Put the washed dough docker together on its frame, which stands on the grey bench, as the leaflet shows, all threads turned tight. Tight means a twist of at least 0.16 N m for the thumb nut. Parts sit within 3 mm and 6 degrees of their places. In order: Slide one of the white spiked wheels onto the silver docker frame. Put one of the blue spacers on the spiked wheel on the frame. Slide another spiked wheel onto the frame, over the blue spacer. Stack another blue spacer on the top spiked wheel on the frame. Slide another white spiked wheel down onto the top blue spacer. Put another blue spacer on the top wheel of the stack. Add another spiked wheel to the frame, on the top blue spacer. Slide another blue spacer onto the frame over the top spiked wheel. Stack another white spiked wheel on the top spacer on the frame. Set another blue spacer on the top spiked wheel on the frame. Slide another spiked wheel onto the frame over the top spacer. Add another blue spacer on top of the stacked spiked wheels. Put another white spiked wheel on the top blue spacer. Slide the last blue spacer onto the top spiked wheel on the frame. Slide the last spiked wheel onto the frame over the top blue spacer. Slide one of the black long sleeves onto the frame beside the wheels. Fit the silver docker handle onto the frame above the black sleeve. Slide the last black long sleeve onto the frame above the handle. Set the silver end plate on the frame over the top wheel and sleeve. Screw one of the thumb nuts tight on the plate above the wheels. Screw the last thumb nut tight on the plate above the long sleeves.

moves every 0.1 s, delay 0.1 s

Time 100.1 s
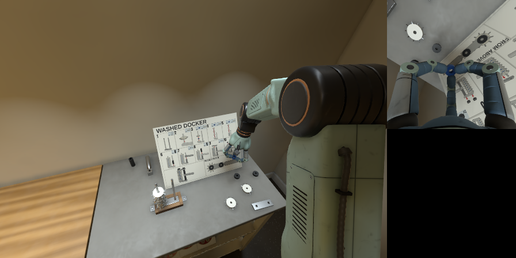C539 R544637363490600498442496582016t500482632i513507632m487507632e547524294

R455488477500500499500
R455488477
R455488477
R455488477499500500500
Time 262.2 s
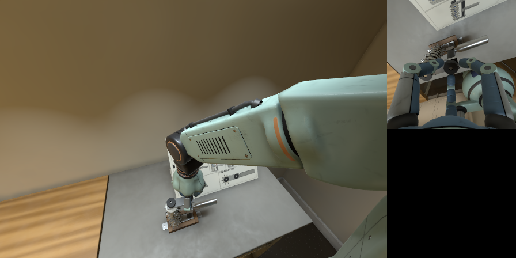C539 R496622309500600500586500448036t500474646i522513646m477512646e545511257

R500500500500451500500m499501500
R500500500500446500500
R500500500500445500500i501500500
R500500500500445501500
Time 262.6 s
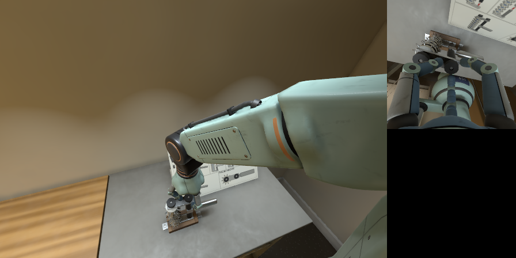C539 R496622309500600500596500527039t500472647i524514647m476514646e545511257

R500500500500446501500
R500500500500446500500
R500499500500446500500
R500499501500446500500
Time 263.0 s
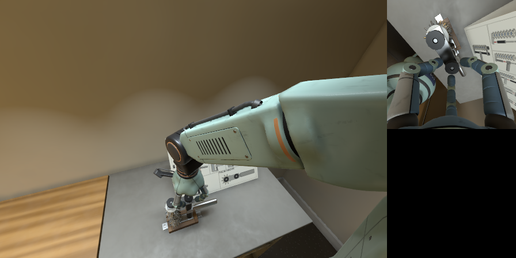C539 R496622309500600500555500583040t500472647i524514647m476514646e545511257

R500500500500445500500
R500500500499445500500
R500500500499445500500
R500500500500446500500
